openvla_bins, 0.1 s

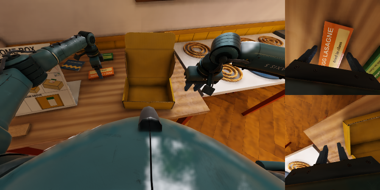R 216 -30 459, 1 43 90, -100 -2 2, 30. L -275 -154 678, 0 59 81, -27 -78 57, 95. Base. Head 3 55. Camera 489, 0 -58 -82

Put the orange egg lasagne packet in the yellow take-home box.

128 128 128 128 128 128 70 127 129 130 128 128 128 221 128 128 128 128 128
